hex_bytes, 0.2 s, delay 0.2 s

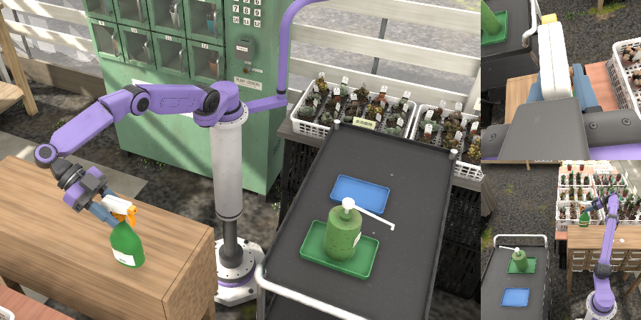R -295 833 723, 75 54 -37, -45 0 -90, 32. Camera 1965, -1 67 74, 100 1 0

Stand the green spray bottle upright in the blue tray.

8DB6419578B47E6783FE9
